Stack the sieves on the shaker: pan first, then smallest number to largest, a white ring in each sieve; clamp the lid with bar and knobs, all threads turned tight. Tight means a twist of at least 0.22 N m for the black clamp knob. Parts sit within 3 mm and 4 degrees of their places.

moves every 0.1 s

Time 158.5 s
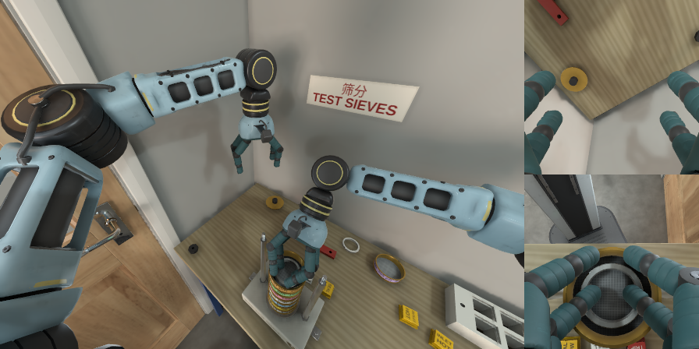C538 R512595291461579452422500563017t519483631i519517631m481517631r481483631e596548274 L496566350500600500404500472085t519551631i519449631m481449631r481551631e434525307

Rt500508497i500488495m500488495r500513495
Rt500511496i500484494m500484494r500517494
Rt500509497i500487495m500487495r500513495
R500498499t500496502i500507503m500507503r500493503
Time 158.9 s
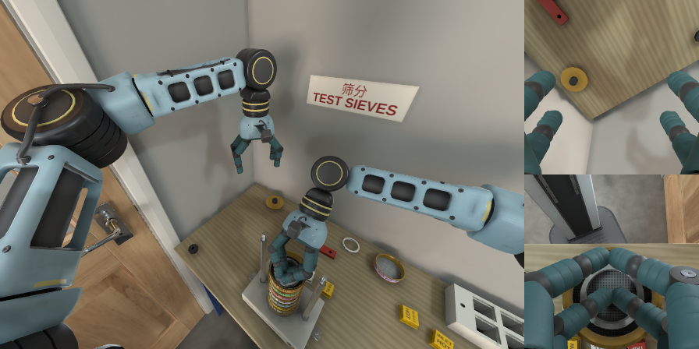C538 R512595291461579452422500563000t519492628i519505627m481506627r481494628e596548274 L496566350500600500404500472085t519551631i519449631m481449631r481551631e434525307

R500490499t500494503i500510504
R500480499m500507503
R500469499
R500463498r500498501e496481499
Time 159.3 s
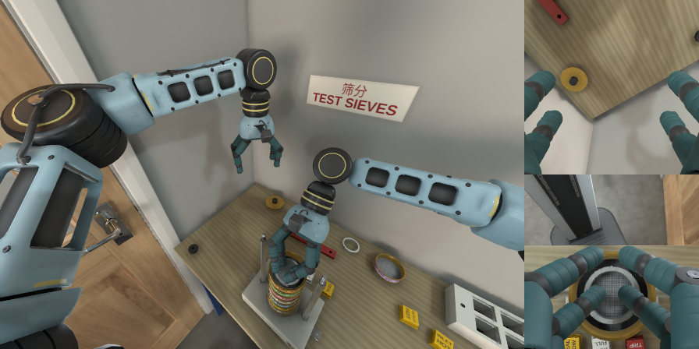C538 R512589291461579452422500563011t519486631i519514631m481513631r481487630e596546273 L496566350500600500404500472085t519551631i519449631m481449631r481551631e434525307

R500460498
R500460499
R500464499
R500471499
